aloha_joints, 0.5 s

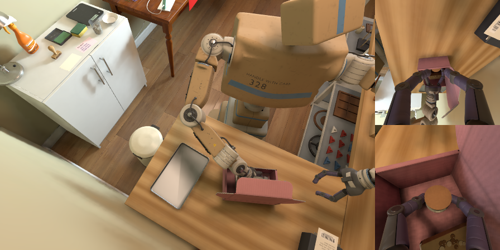R joints 70 10 -77 69 -50 -5 150, 484 47 784, 17 65 -74, 97 -25 0, 42, tips 0 -29 145, 0 30 146. L joints 115 46 -108 97 -58 25 -26, 462 221 930, 13 -46 -88, 99 12 9, 27, tips 0 22 146, 0 -22 146. Torso joints 417. Base. Camera 672 -248 1723, -42 -9 -90, -20 98 -1
[2.001, 0.804, -1.890, 1.687, -1.005, 0.429, -0.456, 0.21, 0.000, 0.022, 0.146, 0.000, -0.022, 0.146, 1.224, 0.183, -1.347, 1.202, -0.873, -0.090, 2.615, 0.33, 0.000, -0.029, 0.145, 0.000, 0.030, 0.146, 0.417, 0.000, 0.000, 0.000]

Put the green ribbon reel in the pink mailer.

[2.001, 0.804, -1.890, 1.686, -1.004, 0.430, -0.457, 0.22, 0.000, 0.022, 0.146, 0.000, -0.022, 0.146, 1.223, 0.178, -1.351, 1.190, -0.873, -0.085, 2.607, 0.49, 0.000, -0.042, 0.145, 0.000, 0.042, 0.147, 0.417, 0.000, 0.000, 0.000]
